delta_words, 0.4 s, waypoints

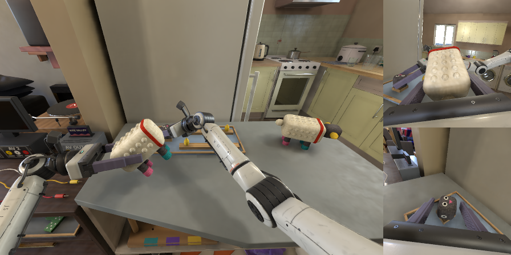R -125 398 600, -65 53 55, 65 -1 76, 81. L -164 308 353, 96 0 28, 27 -26 -93, 102. Base. Camera 453, 0 54 84, 100 0 0

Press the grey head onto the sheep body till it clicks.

R right 0 tipaway 0 close 39 L right 0 tipaway 0 close 10 B500500500
